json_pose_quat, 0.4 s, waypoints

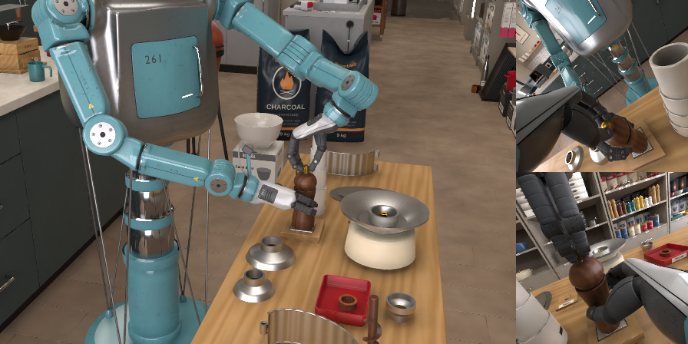R 492 134 862, 2 87 -49, 100 -1 2, 38, tips 15 20 125, 21 72 125, 4 74 125. L 492 136 959, 0 0 -100, 74 68 -1, 10, tips 15 -34 124, 24 -59 125, 7 -59 125. Base. Camera 1386 -862 1490, -67 63 -38, 68 73 2
{"right": {"position": [0.492, 0.134, 0.862], "rotation": [0.348, -0.612, -0.610, -0.365], "gripper": 0.038, "thumb": [0.015, 0.020, 0.125], "index": [0.021, 0.072, 0.125], "middle": [0.004, 0.074, 0.125]}, "left": {"position": [0.492, 0.136, 0.959], "rotation": [0.001, -0.403, -0.915, 0.003], "gripper": 0.010, "thumb": [0.015, -0.034, 0.124], "index": [0.024, -0.059, 0.125], "middle": [0.007, -0.059, 0.125]}, "base": [0.000, 0.000, 0.000]}

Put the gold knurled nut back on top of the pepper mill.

{"right": {"gripper": 0.023, "thumb": [0.016, 0.040, 0.120], "index": [0.021, 0.061, 0.123], "middle": [0.004, 0.066, 0.123]}, "left": {"rotation": [-0.003, -0.383, -0.924, 0.000], "gripper": 0.012, "thumb": [0.015, -0.033, 0.124], "index": [0.024, -0.060, 0.125], "middle": [0.007, -0.061, 0.125]}}
